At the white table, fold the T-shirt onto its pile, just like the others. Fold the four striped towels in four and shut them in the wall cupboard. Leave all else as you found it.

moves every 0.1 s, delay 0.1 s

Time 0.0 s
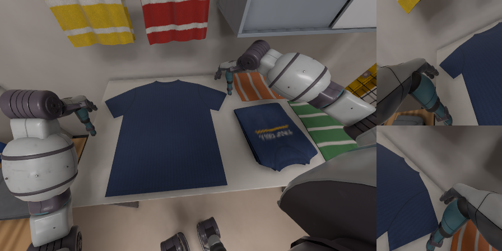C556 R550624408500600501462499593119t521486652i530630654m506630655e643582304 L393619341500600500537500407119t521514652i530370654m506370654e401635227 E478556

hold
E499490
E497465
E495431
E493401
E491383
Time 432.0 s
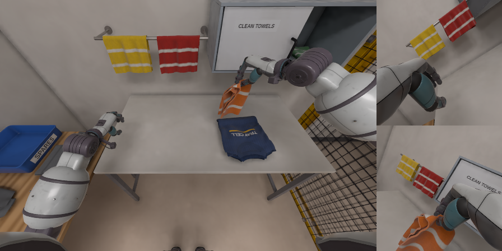C548 R559576393475588540465453581000t514545653i530561654m505567656e654583271 L405636377500585553499553415040t522472653i530412655m506411654e383640219 E500548

Re482532505
Re480532506
R499501500e477533507
Re475532507
Re478526506
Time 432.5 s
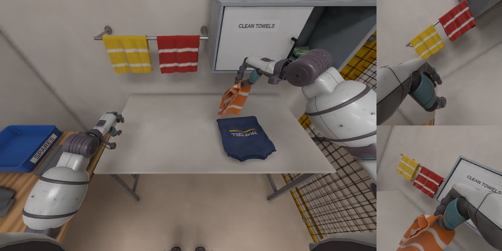C548 R559576393474588540465453581000t514545653i530561654m505567656e643601274 L405636377500585553499553415040t522472653i530412655m506411654e383640219 E500548

hold
hold
hold
hold
hold
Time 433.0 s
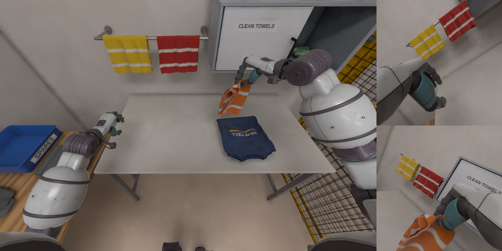C548 R559576393475588540465453581000t514545653i530561654m505567656e641604274 L405636377500585553499553415040t522472653i530412655m506411654e383640219 E500548

hold
B501499499
B505495495
B510489489
B515482482
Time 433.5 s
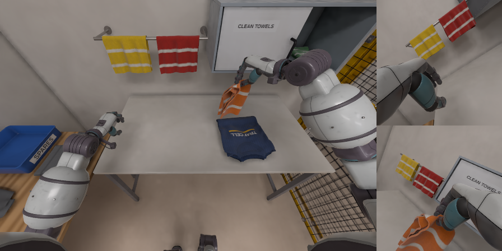C547 R560575393475588541465453581000t514545653i530561654m505567656e642604275 L405636377500585553500553415040t522472653i530412655m506411654e384640220 E500548

B520477477
B524472473
B527468470
B528466467
B530464465
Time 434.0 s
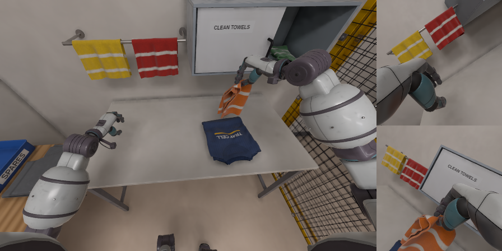C548 R559576393475588540465453581000t514545653i530560654m505567656e641604274 L405636377500585553499553415040t522472653i530412655m506411654e383640219 E500548

B531463464
B530464465
B529465466
B527468468
B524471471
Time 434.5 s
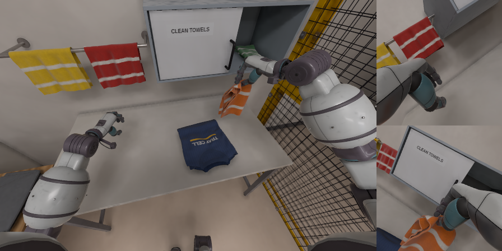C548 R559576393475588540465453581000t514545653i530560654m505567656e640604274 L405636376500585553499553415040t522472653i530412655m506411654e383640219 E500548

B521475476
B517480481
B512487486
B507493492
hold
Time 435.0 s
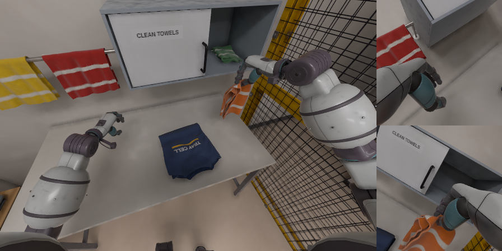C548 R559577393475588540465453581000t514545653i530560654m505567656e640604274 L405636376500585553499553415040t522472653i530412655m506411654e383640219 E500548

hold
hold
hold
hold
hold
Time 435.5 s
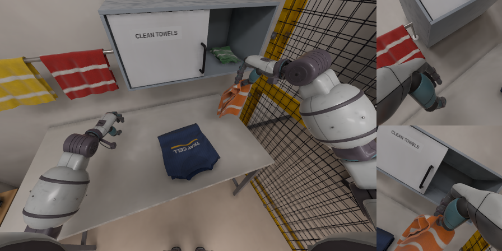C548 R559576393475588540465453581000t514545653i530560654m505567656e641604275 L405636377500585553499553415040t522472653i530412655m506411654e383640219 E500548

hold
hold
hold
hold
hold
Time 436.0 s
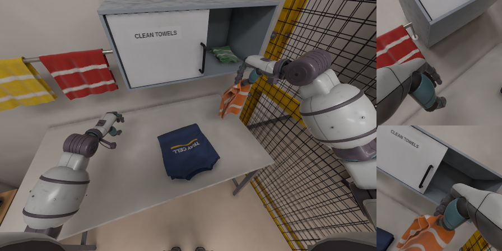C548 R559576393475588540465453581000t514545653i530560654m505567656e641604275 L405636377500585553499553415040t522472653i530412655m506411654e383640219 E500548

hold
hold
hold
hold
hold
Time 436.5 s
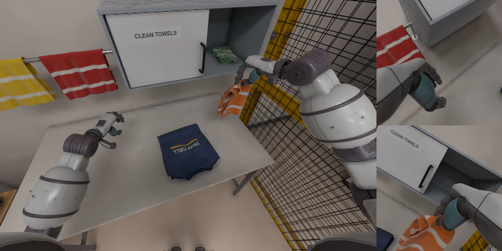C548 R559576393475588540465453581000t514545653i530560654m505567656e641604274 L405636377500585553499553415040t522472653i530412655m506411654e383640219 E500548

hold
hold
hold
hold
hold
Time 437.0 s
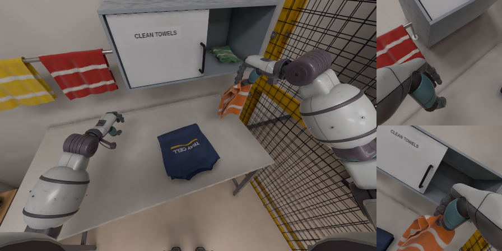C548 R559576393475588540465453581000t514545653i530560654m505567656e641604274 L405636377500585553499553415040t522472653i530412655m506411654e383640219 E500548

hold
hold
hold
hold
hold
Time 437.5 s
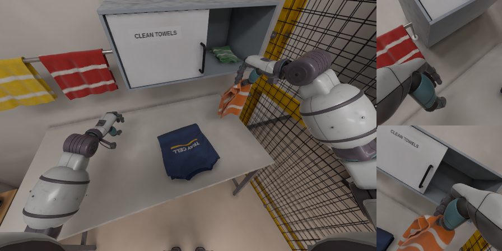C548 R559576393475588540465453581000t514545653i530560654m505567656e641604274 L405636377500585553499553415040t522472653i530412655m506411654e383640219 E500548

hold
hold
R498496502501500501500
R497492505502500501500
R494485510503500502500
R491481515504500503500
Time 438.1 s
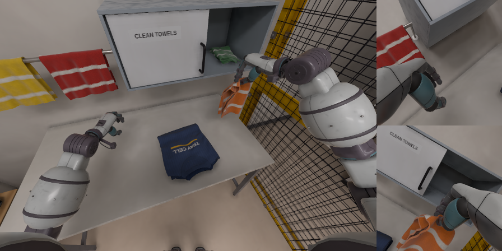C548 R558573395473586543466450580000t514545653i530560654m505567656e639604277 L405636377500585553499553415040t522472653i530412655m506411654e383640219 E500548

R489480519505500504500
R489483521505500504500
R489485522505500503500
R488488523505500503500
R488491525504500503500
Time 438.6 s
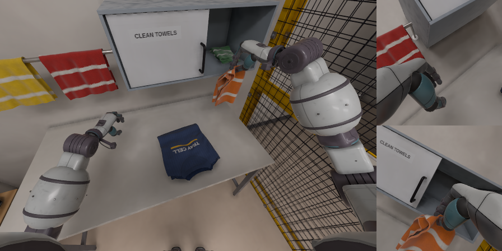C548 R551563408467580550469441575000t514545653i530560654m505567656e631605288 L405636377500585553499553415040t522472653i530412655m506411654e383640219 E500548

R488493527503500502500
R487495528504500502500
R487497528504500502500
R488499528
R489499528
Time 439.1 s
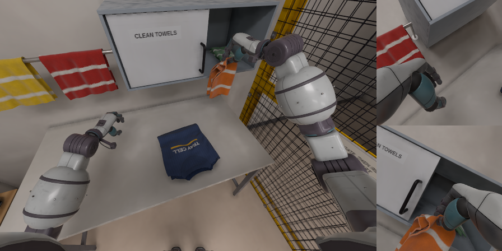C548 R545561422465577553470437572000t514545653i530560654m505567656e621605298 L405636377500585553499553415040t522472653i530412655m506411654e383640219 E500548

R489501528
R488502528502500500500
R488502528
R489503528
R489502529
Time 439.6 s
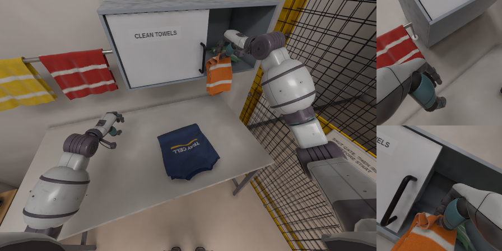C548 R539562438465577554470437571000t514545653i530560654m505567656e611602308 L405636377500585553499553415040t522472653i530412655m506411654e383640219 E500548

R489503529500501500500
R489504528499501500500
R489505528498501499500
R489507528498500499500
R489507528498500499500
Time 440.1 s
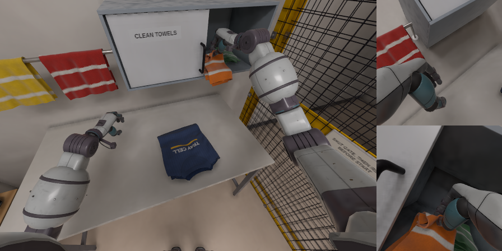C548 R533565453465579551470439573000t514545653i530560654m505567656e601596318 L405636377500585553499553415040t522472653i530412655m506411654e383640219 E500548

R490507528498501499500
R489507528498501499500
R489507528498500498500
R489507528498500498500
R489508528498501498500
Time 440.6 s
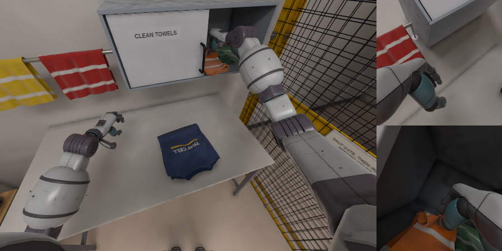C548 R526569470468582547468444576000t514545653i530560654m505567656e590588328 L405636377500585553499553415040t522472653i530412655m506411654e383640219 E500548

R490509528497501498500
R490508528497501498500
R490507528498501498500
R490508527498501498500
R491508525497501498500
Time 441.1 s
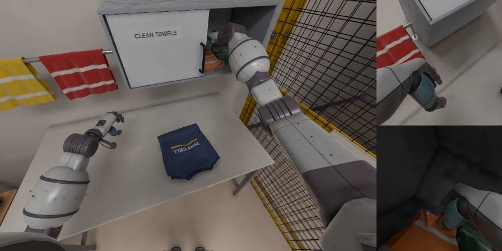C548 R521574483470586542466449579000t514545653i530560654m505567656e576575337 L405636377500585553499553415040t522472653i530412655m506411654e383640219 E500548

R494506519
R496504512499501499500
R499504505
R500501502
hold
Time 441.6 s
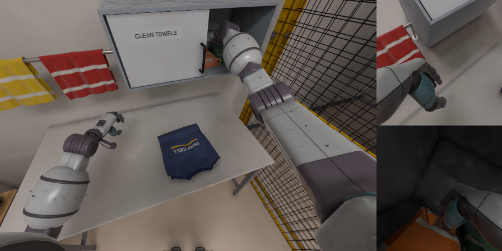C548 R519576489472587540466452581000t514545653i530560654m505567656e569568340 L405636377500585553499553415040t522472653i530412655m506411654e383640219 E500548

hold
R501501501501500500500
R501500501502500501500t510528490i499488494m501490495
R501500501503500501500t508507497i499509501m500505498
R500499501505500502500t507487500i499523501m500517499
R500498502505500502500t507481501i499522501m500514499
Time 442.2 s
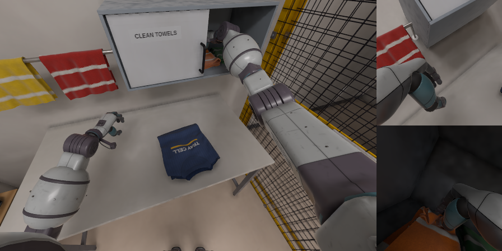C548 R519575490471585543467449579003t516546652i530566654m505572655e570571339 L405636377500585553499553415040t522472653i530412655m506411654e383640219 E500548

R500498502505500503500t505479501i499522499m501517499
R499497501506500503500t503484501i500510500m500508500
R499499502506500502500t502489500i500504500m500504500
R499499503505500502500i500499500
R499499503505500502500m500499500
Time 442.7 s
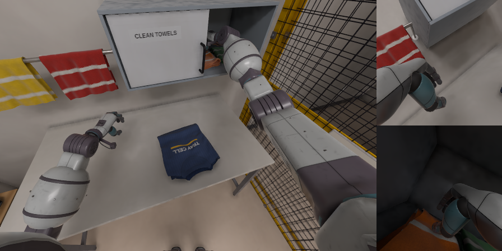C548 R519573491468579552469440573045t523524653i530589655m506589654e570575338 L405636377500585553499553415040t522472653i530412655m506411654e383640219 E500548

R498500503505500503500t500497501i500499500
R498499504506500503500t499499501
R498498504506500502500t499500501
R499499504505500502500t499502500
R499499504504500502500t499503500
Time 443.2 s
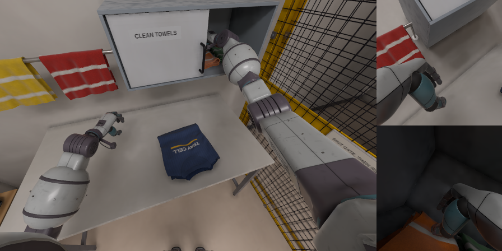C548 R518571493465573559472432567046t523522653i530588654m506588654e569577337 L405636377500585553499553415040t522472653i530412655m506411654e383640219 E500548

Rt499503500
Rt499503500
Rt499503500
R500500500
Rt499502500
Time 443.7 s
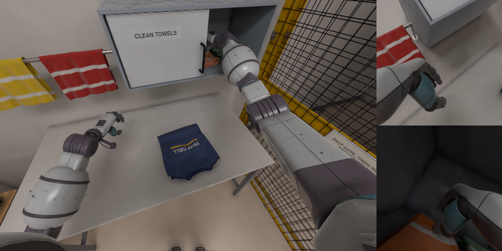C548 R518571494464571561473430566040t521528653i530588654m506588654e569578337 L405636377500585553499553415040t522472653i530412655m506411654e383640219 E500548

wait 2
Rt500499500
R500496500
R502489498
R505481494
R510477487499500499500
R515478477
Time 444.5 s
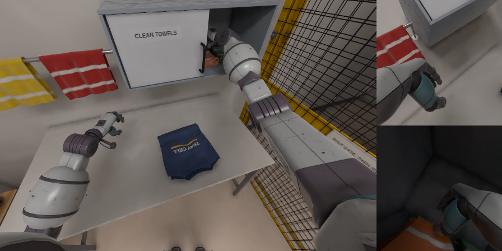C548 R519565492464571561473430566041t521527653i530588654m506588654e573577336 L405636377500585553499553415040t522472653i530412655m506411654e383640219 E500548

R519484465499500500500
R523492456
R524496452e542531474
R523497451
R521499451
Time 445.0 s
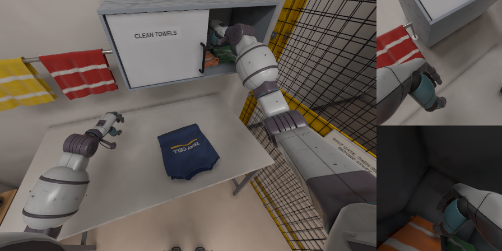C548 R531559471465571561473430566041t521527653i530588654m506588654e592592325 L405636376500585553499553415040t522472653i530412655m506411654e383640219 E500548

R519500452499500500500
R519501453
R519501453500500500500
R519501453
R519500453499500499500
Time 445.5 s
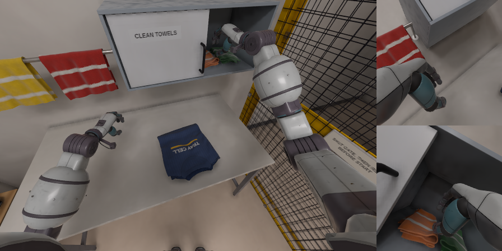C548 R541558445466571562473430566041t521527653i530588654m506588654e609604308 L405636377500585553499553415040t522472653i530412655m506411654e383640219 E500548

R518500453
R516500453499500499500
R514501453499502499500
R509500452499503498500
R503500451499504497500
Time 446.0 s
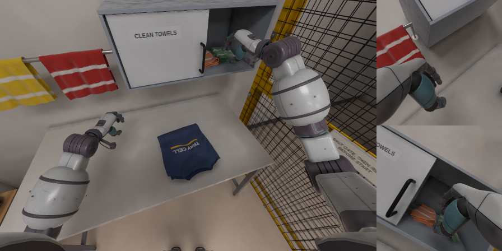C548 R550558416470572563474431567041t521527653i530588654m506588654e622610292 L405636377500585553499553415040t522472653i530412655m506411654e383640219 E500548

R498500450499505497500
R494500451499505498500
R493500458498504498500
R494500470498503498500
R496500484
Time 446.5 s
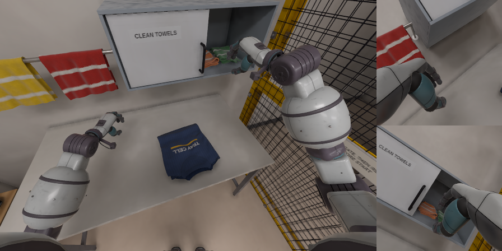C548 R548558394478574564477432570041t521527653i530588654m506588654e626615282 L405636377500585553499553415040t522472653i530412655m506411654e383640219 E500548

R498501494
hold
hold
hold
B500501500
B498504502
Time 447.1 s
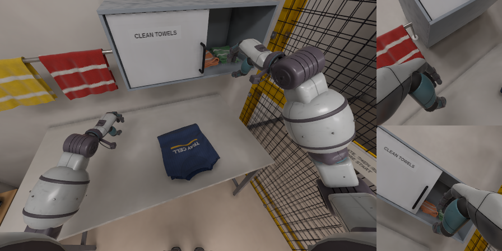C548 R548558391479574563477433571041t521527653i530588654m506588654e626615282 L405636377500585553499553415040t522472653i530412655m506411654e383640219 E500548

B496508504
B494512507
B492516509
B490520511
B489524513
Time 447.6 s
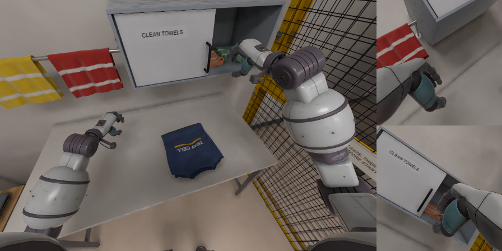C548 R548559391479574563477433571041t521527653i530588654m506588654e624615281 L405636376500585553499553415040t522472653i530412655m506411654e382640218 E500548

B487528515
B485530517
B484533518
B483535519
B483536520
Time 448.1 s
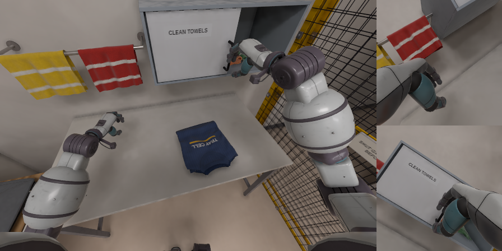C548 R548558391479574563477433571041t521527653i530588654m506588654e626615282 L405636377500585553499553415040t522472653i530412655m506411654e383640219 E500548

B482537521
B482537521
B482537521
B482537520
B482537520
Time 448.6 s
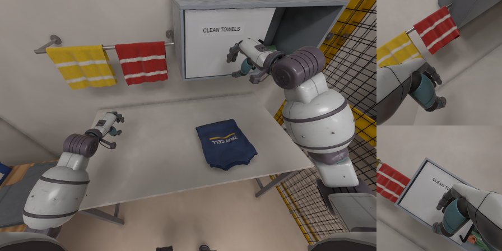C548 R548558391479574563477433571041t521527653i530588654m506588654e624615282 L405636377500585553499553415040t522472653i530412655m506411654e381640217 E500548

B483535519
B484533518
B485530517
B487527515
B488524513
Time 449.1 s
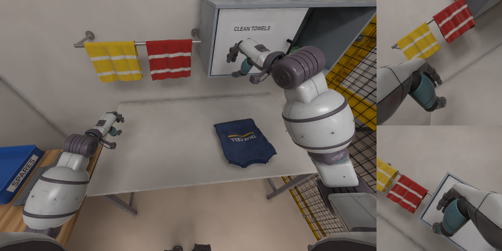C548 R548558391479574563477433571041t521527653i530588654m506588654e625615282 L405636377500585553499553415040t522472653i530412655m506411654e382640218 E500548

B490521511
B492517509
B494513507
B496508505
R502501501500500500500 B498504503
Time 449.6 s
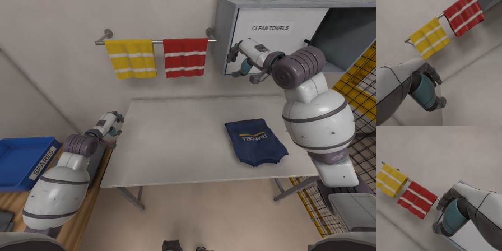C548 R548558391479574563476433571041t521527653i530588654m506588654e627615282 L405636377500585553499553415040t522472653i530412655m506411654e384640219 E500548

hold
hold
hold
hold
hold
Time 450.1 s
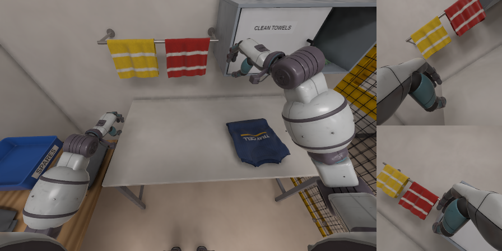C548 R548559391479574563477433571041t521527653i530588654m506588654e626615282 L405636376500585553499553415040t522472653i530412655m506411654e383640219 E500548

R497499500500501500500t501498500i500503500m500503500 L502494501t500503500i500497500m500497500
R494498502499502499500t501495500i500505500m500505500 L506487503t500505500i500495500m500496500
R489496504498503498500 L511476506501499500500m500496500
R485494506498504498500 L515467509501498500500
R483494507498505498500 L517462510
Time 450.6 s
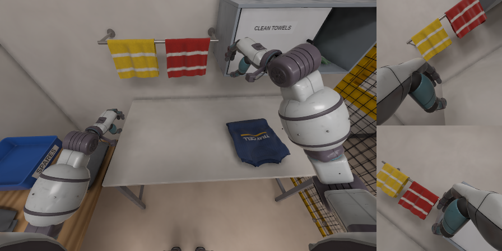C548 R544557393483576563478435573050t522523653i530593655m506593654e621614288 L409626379499584554501554416049t521477653i530407655m506407654e385641226 E500548

R482493508497506498500 L519460511501499500500
R482493508497506498500 L520460512501498500500
R483493509498506497500 L521460512501498500500
R486494510498506497500 L521461512501498500500
R487494511497506498500 L523462513
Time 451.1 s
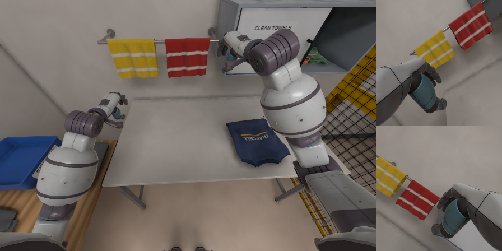C548 R536554397492579561483439578050t522522653i530593655m506593654e610610302 L419607384498584555503555417050t521477653i530407655m506407654e390642246 E500548

R487494512497506498500 L523463513500500499500
R488493512498505497500 L522463514
R490494513498505497500 L524463514499502498500
R492494513497505498500 L526462514499503497500
R493495514497504498500 L527462514499503497500
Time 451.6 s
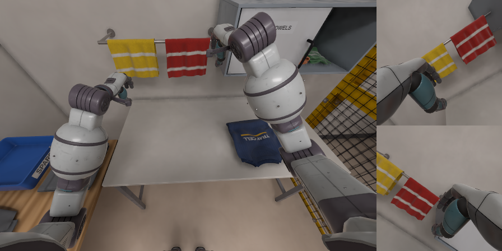C548 R530551404502583556490445583050t522522653i530593655m506593654e600604314 L433585393501584554503554416050t521477653i530407655m506407654e396636271 E500548

R494494515497503499500 L528463515499503498500
R495494517497503499500 L528463516499503498500
R494495518498503499500 L528464517498503497500
R494495519498503499500 L528466517498504497500
R495495519497503498500 L526468518499504497500
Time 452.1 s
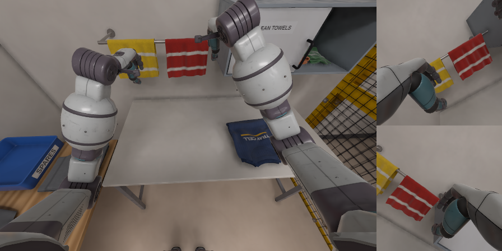C548 R527549412507585551493449586050t522522653i530593655m506593654e592598322 L447567400507585552501552414050t521477653i530407655m506407654e404625296 E500548

R495494520497503498500 L525470520499503497500
R495495521498503499500e490484513 L523473522499503498500
R495495523498503499500 L522476524498503498500
R496495524498503499500 L519479528497502498500
R496495524498503499500 L517480533497501498500
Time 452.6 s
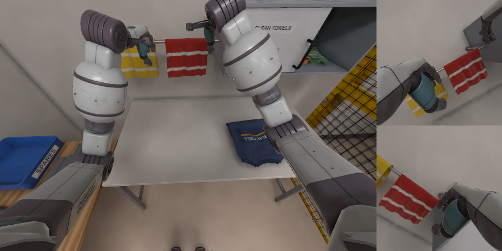C548 R524546424512588546497454589050t522522653i530593655m506593654e585589329 L460552412513587548498548412050t521477653i530407655m506407654e415612314 E500548

R496496525497503499500 L516482538496501498500
R497495525498503499500 L515485541496501498500
R498495524498502499500 L512487541497500499500
R498497518499502499500 L508492532498500499500
R499497511500501499500 L505495520499500499500
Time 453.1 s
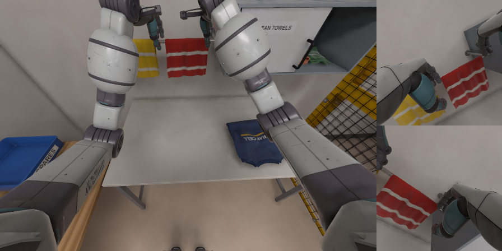C548 R523544437516590540502460591050t522522653i530593655m506593654e578581334 L468544433516590540498540409050t521477653i530407655m506407654e424596327 E500548

R499499504 L502498509
hold
hold
hold
R500501504t500499500i500501500m500501500 L501501505t500502500i500499500m500499500e496496500
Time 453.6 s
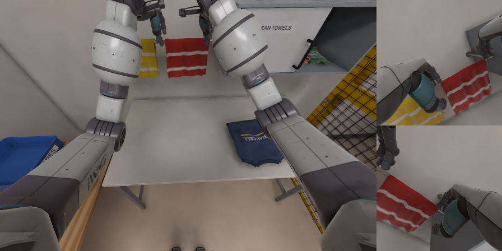C548 R523543438517590540501459591050t522522653i530593655m506593654e577580335 L469543436516590540498541409050t521477653i530407655m506407654e425595328 E500548

R501501510499500500500t500496500i500505500m500505500 L502501511499501500500t500505500i500495500m500495500e491490502
R501501518498500501500t500493500i500507500m500507500 L503501519499503501500t500507500i500493500m500493500e489483506
R501502525498499501500i500506500m500506500 L504503526498503501500e497482508
R502503529498499501500 L505504530497503500500
R503501530498499501500 L507501532498504500500
